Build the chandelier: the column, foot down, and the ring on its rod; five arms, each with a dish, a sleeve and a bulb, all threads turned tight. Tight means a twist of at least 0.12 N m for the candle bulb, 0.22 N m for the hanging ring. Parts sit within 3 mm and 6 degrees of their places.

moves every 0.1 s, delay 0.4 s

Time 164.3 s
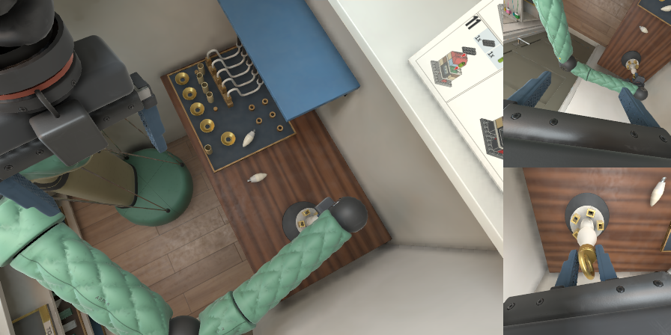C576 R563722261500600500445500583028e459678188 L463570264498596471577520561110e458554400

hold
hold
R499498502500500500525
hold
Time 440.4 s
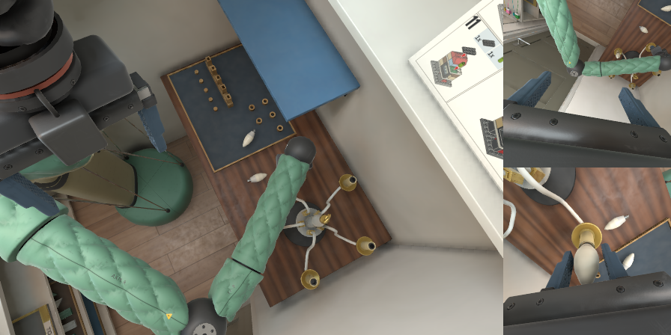C576 R537738305501600499403500476046e472668198 L463570264498596471577520561110e459556399

R498498501500462500500
R498498501500476500500
R498499501500488500500
hold
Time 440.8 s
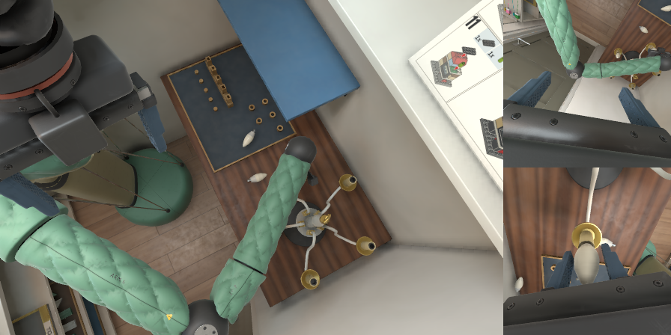C576 R538738305501600499451499413046e473664198 L463570264498596471577520561110e459556399

R499498501
R499498501500500500482
hold
hold
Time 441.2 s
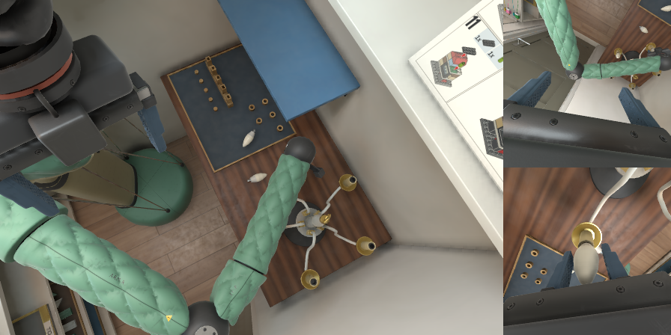C576 R538737305501600499471499404046e473663198 L462570264498596471577520561110e459556399

hold
hold
hold
R499498501500524500500
R499498501500547499500e501509505
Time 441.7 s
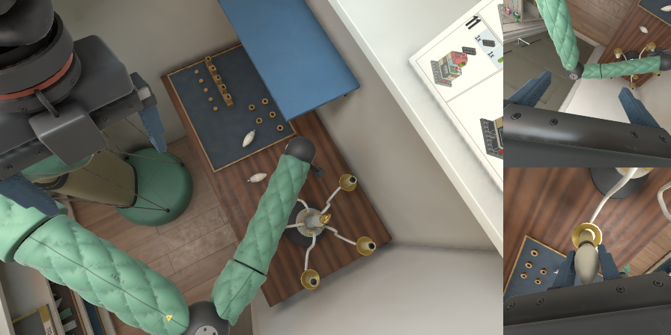C576 R538738305501600499472499404034e473663198 L462570264498596471577520561110e459556399

R498498501500553499500
R498498501500555499500
R498499501500556499500e500512506
R499498502500555499500
R499498501501554499500
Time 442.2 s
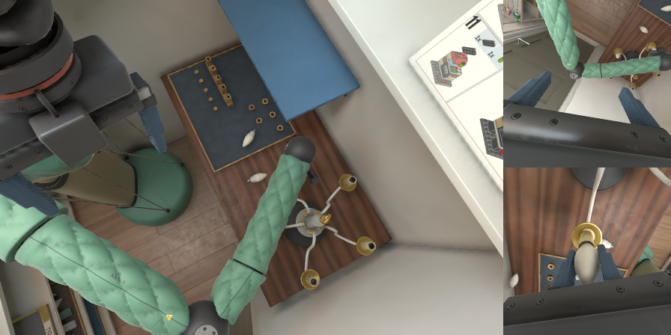C576 R538738305501600499425500434034e472666198 L463570264498596471577520561110e458556399

R498498501501555499500e499513505
R498498501500554500500
R498499501500555500500e500511506
R499498501501554499500
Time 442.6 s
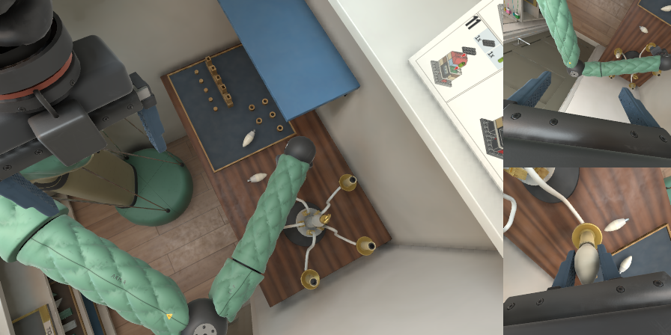C576 R538738305501600499401501513034e471670199 L462570264498596471577520561110e459556399

R499498501501554499500
R498499501500555499500e499514506
R498498501500555499500
R499498501500555499500
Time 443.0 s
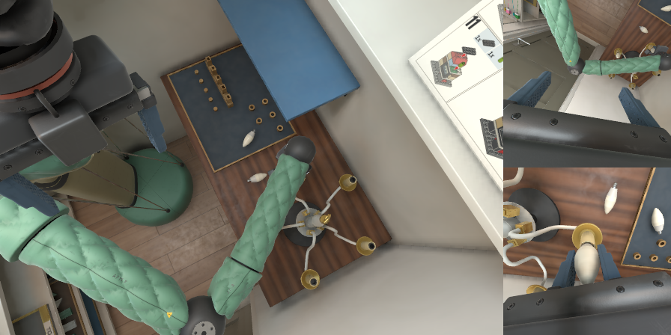C576 R538738305501600499442501582034e470674199 L463570264498596471577520561110e459556399

R499498501500554499500e499512507
R498498501500548499500
R499498501500541499500
R498499501500537500500
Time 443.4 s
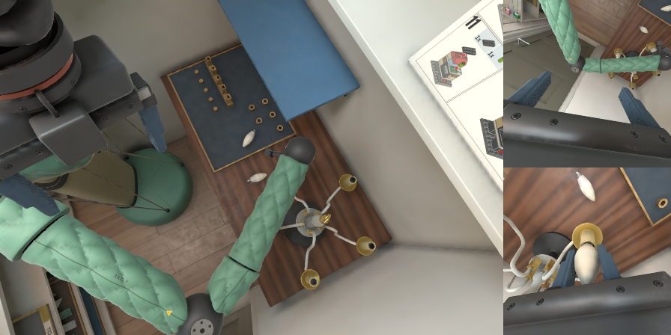C576 R538738305501600499532501595034e468680200 L462570264498596471577520561110e458556399

R498498501500536500500
R498498501500537500500e500509507
R499499500500537499500
R499499500500537499504
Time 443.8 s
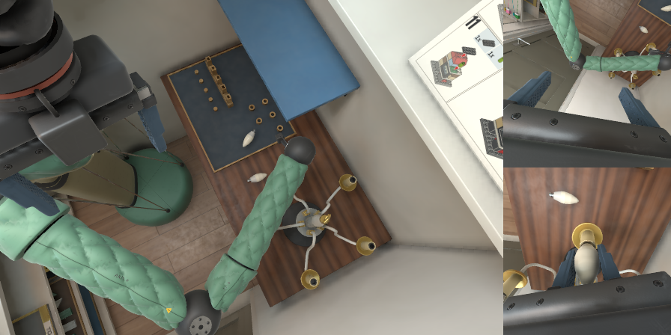C576 R537738305501600499581500558034e467685201 L463570264498596471577520561110e459556399

R498499501500536499500
R498499501500530499500e500508506
R499498501500522500500
R499498501500515500500
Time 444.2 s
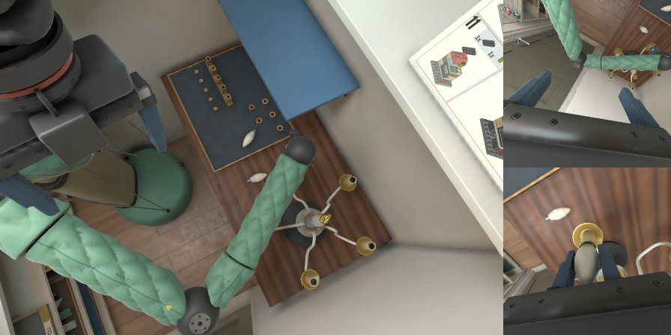C576 R538738305501600499599500514035e465689202 L462570264498596471577520561110e459556399

R498498501500509500500
R498498501500505500500
hold
hold
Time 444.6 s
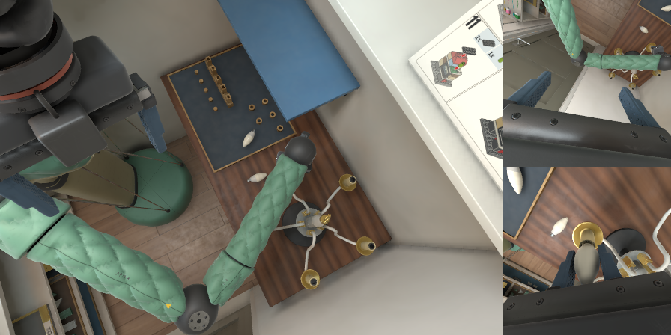C576 R538738305500600499598499478034e465692203 L463570264498596471577520561110e459556399

R499498501500501499512
hold
R499498501500500500500
hold
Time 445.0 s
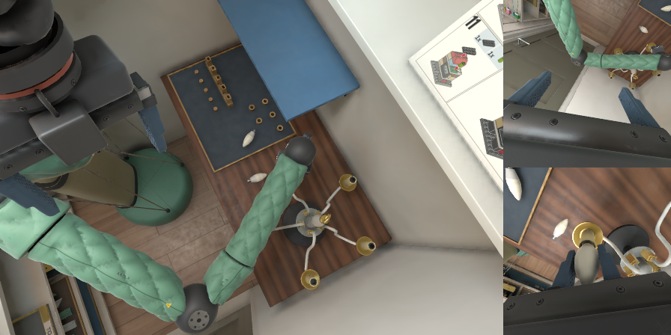C576 R537738305500600499597499475034e464692203 L463570264498596471577520561110e458556399

hold
hold
R500489506
R500477512
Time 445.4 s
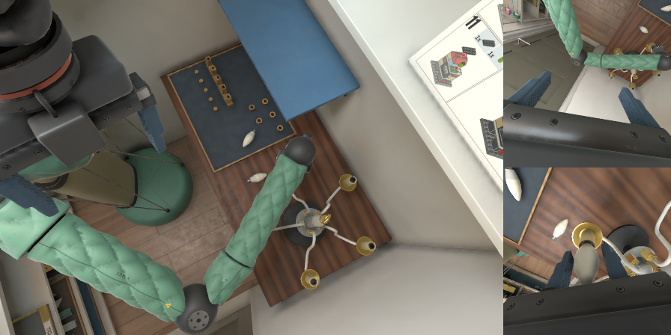C576 R538738305501600499597499475046e464692203 L462570264498596471577520561110e459556399

R498470516500495500500
R493469518499489500500
R481478518499479500500e509490507
R469494517500470500503e503494501
R459513515500461501500e497502497
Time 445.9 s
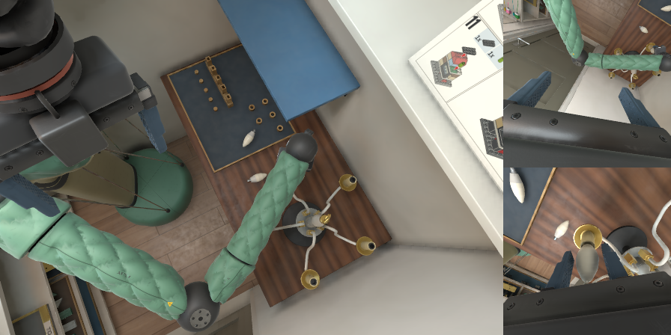C576 R538732308501600499597499476046e467690206 L463570264498596471577520561110e459556399

R454529514499454502500e495508497
R457541511497450504500e497509502
R463547508495449507500e501507508
R469552505492449511500e505507516
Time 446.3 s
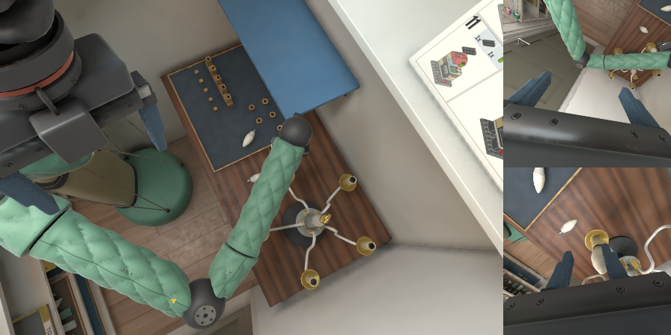C576 R529726316501600499599499514046e468687206 L462570264498596471577520561110e459556399

R477554500490451514500e509507522
R485558496490451518500e511508527
R495556491491455520500e511508529
R504553488494461519500e510507528
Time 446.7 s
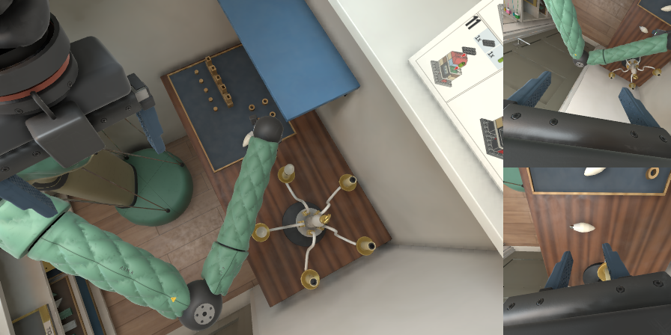C576 R511745319496600492562509578049e468690208 L462570264498596471577520561110e459556399

R511547488497468516500e508507526
R511536490500478511500
R508523495501488505500
R504511498
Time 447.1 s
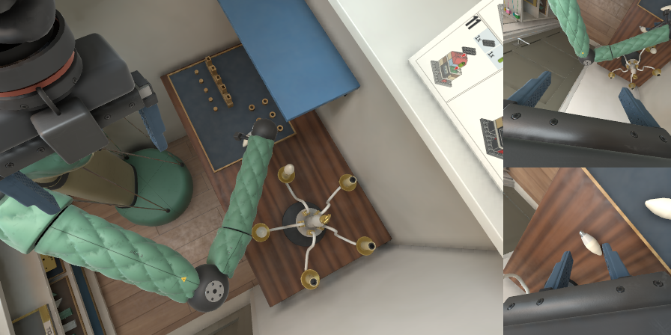C576 R507774316481593469484529594049e473693219 L463570264498596471577520561110e459556399

hold
hold
hold
R497509497501499499500
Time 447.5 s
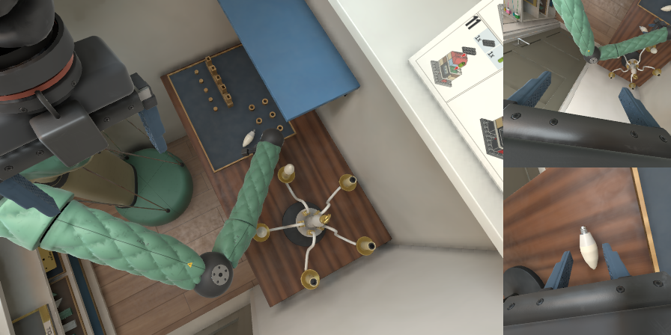C576 R511786313478591464461526588049e473696224 L463570264498596471577520561110e458556399

R495518493
R493522491
R494519492500500499500
R496511496
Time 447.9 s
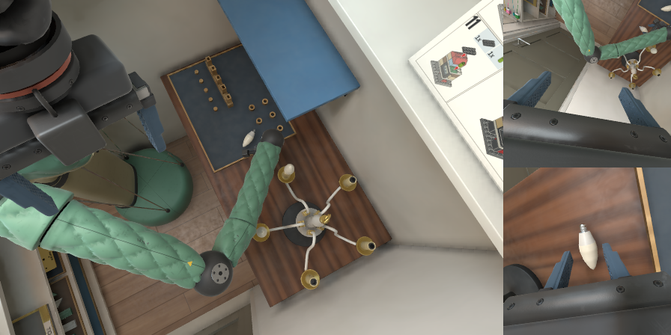C576 R511787313479591464461526588049e473696223 L462570264498596471577520561110e459556399

hold
hold
R499498501500499499480
hold
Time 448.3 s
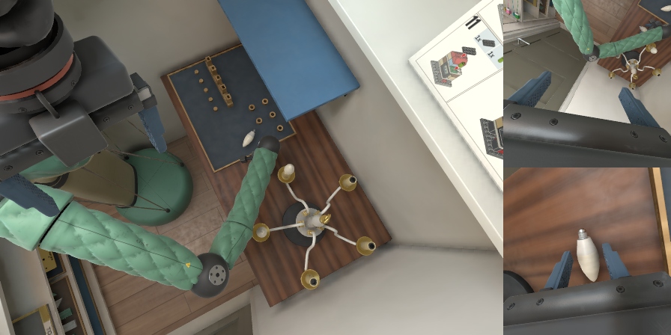C576 R509796309480591465460525588049e470700222 L463570264498596471577520561110e459556399

R499499500500500500500
hold
hold
hold
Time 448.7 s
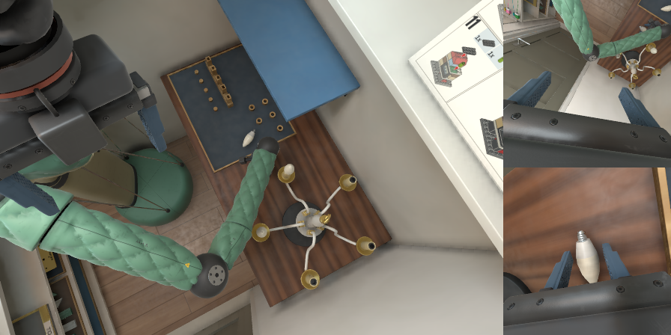C576 R509796309481592465459526588046e470700222 L462570264498596471577520561110e459556399

hold
R498488500e504495502
R496476499500499500500e505489496
R492464494501496502500e503484487
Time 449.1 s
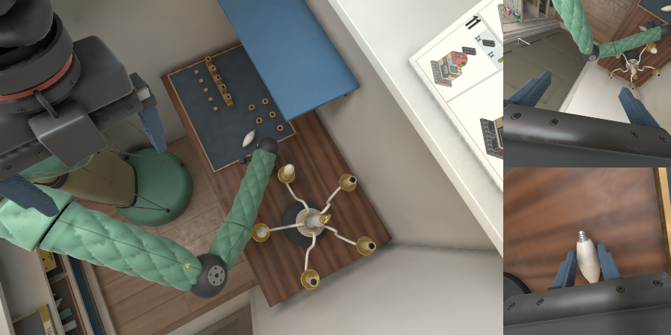C576 R509796309481592465460525588034e470700222 L462570264498596471577520561110e459556399

R487456487501493503500
R489451479502491504500
R493450473502489505500
R499449471503488505500
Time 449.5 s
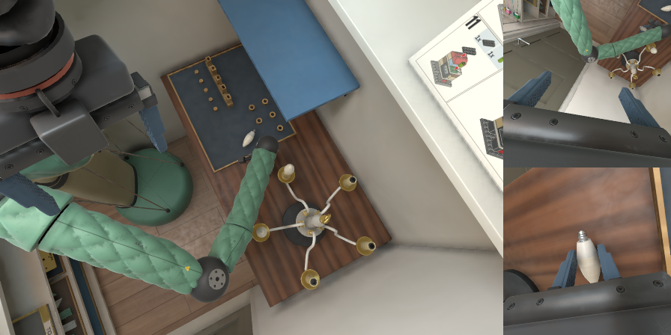C576 R507787307481592465457524587034e471695217 L463570264498596471577520561110e459556399

R503449472505488505500e494469469
R508449473510489505500e490469466
R511451476515489505500e484473464
R515452479519489504500e481476465
